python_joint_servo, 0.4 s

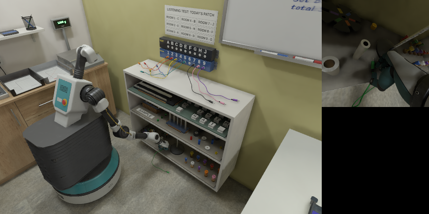R joints 36 19 48 -2 -29 45, 501 -467 167, -6 7 -100, 75 -65 -10, 8, tips 18 31 106, 18 64 108, 6 44 74, -10 40 66, -21 39 59. Torso joints 13. Base. Camera -536 -1176 1549, 67 46 -58, 55 -83 -3
arm.servo_j([0.625, 0.339, 0.829, -0.039, -0.510, 0.782])
arm.gripper.move(0.008)
arm.move_thumb(0.018, 0.031, 0.106)
arm.move_index(0.018, 0.064, 0.108)
arm.move_middle(0.006, 0.044, 0.074)
arm.move_ring(-0.010, 0.040, 0.066)
arm.move_little(-0.021, 0.039, 0.059)
torso.move(0.013)
base.move(0.000, 0.000, 0.000)

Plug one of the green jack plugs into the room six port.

arm.servo_j([0.609, 0.326, 0.844, -0.133, -0.539, 1.141])
arm.move_index(0.017, 0.063, 0.108)
arm.move_ring(-0.010, 0.040, 0.065)
